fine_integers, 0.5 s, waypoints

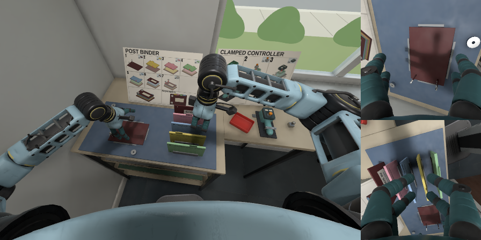R 385 -93 222, 0 -1 -100, -92 40 0, 20, tips 19 -18 131, 19 18 131, -19 18 131, -19 -18 131. L 460 232 118, 30 -11 -95, -94 16 -31, 112, tips 19 66 131, 19 -66 131, -19 -66 131, -19 66 131. Base. Camera 124 -2 650, 54 -3 -84, -5 -100 0
38531,-9270,22208,17158,-26192,110,1961,1858,-1804,13108,1857,1777,13098,-1857,1776,13098,-1857,-1780,13098,45967,23152,11835,-18950,22677,-4214,11170,1854,6602,13109,1857,-6610,13104,-1857,-6612,13104,-1857,6598,13110,0,0,0

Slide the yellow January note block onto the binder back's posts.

40418,-1085,16734,19928,-24267,-22,2009,1858,-1823,13113,1857,1812,13109,-1857,1811,13109,-1857,-1815,13108,46464,22624,10905,-19665,23680,-1653,11170,1854,6612,13103,1857,-6615,13100,-1857,-6615,13100,-1857,6615,13100,3,-15,-1
